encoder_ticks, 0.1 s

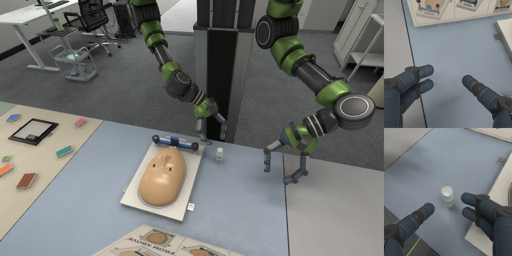R joints -42 -26 95 64 -44 37, 292 53 899, 55 45 -71, 63 -78 0, 38, tips 0 -28 145, 12 27 147, -12 27 147. L joints 35 -14 96 52 -103 25, 408 259 936, 54 -26 -80, -34 -94 8, 40, tips 0 29 146, 12 -28 146, -12 -28 147. Torso joints 822. Base. Camera 736 121 1425, -65 -23 -72, -28 96 -5
1575,1755,3133,2773,1551,2467,38,0,-28,145,12,27,147,-12,27,147,2448,1891,3145,2641,877,2337,40,0,29,146,12,-28,146,-12,-28,147,822,0,0,2048

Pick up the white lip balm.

1573,1793,3074,2790,1559,2435,38,0,-27,145,12,27,147,-12,27,147,2448,1891,3145,2641,877,2337,40,0,29,146,12,-28,146,-12,-28,146,822,0,0,2048
